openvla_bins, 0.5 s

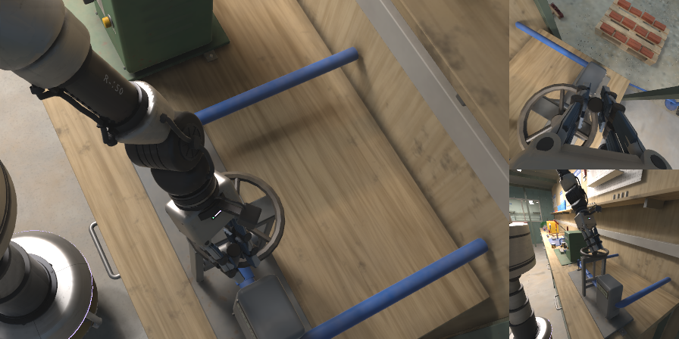R -28 134 879, 31 66 69, -69 65 -32, 21. Camera 2078, 8 -38 -92

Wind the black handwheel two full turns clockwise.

81 85 142 132 117 114 0
